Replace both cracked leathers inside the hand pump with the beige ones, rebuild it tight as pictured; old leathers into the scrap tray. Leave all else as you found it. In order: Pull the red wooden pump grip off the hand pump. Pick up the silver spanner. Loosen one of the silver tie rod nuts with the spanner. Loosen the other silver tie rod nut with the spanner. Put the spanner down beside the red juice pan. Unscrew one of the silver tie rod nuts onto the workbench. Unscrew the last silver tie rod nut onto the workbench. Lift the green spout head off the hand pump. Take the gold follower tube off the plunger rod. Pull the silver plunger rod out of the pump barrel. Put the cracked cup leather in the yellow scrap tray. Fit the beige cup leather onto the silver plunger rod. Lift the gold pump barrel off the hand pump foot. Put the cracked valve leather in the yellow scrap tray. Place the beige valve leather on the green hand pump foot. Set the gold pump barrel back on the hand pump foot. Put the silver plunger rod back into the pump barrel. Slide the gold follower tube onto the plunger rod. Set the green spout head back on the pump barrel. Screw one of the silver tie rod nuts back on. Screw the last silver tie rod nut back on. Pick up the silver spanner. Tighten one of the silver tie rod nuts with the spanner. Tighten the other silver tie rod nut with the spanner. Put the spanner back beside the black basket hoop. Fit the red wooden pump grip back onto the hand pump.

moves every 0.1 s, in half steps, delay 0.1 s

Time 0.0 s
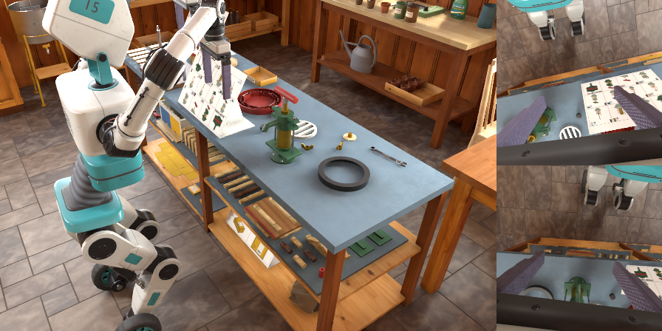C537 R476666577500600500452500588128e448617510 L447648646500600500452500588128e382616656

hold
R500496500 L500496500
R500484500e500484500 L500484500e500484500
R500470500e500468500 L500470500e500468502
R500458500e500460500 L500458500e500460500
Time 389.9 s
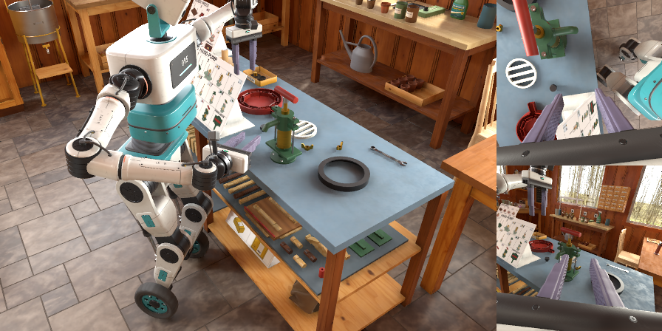C537 R503680527545514588589500455040e399658472 L499677640500600500415500447060e500630712

done
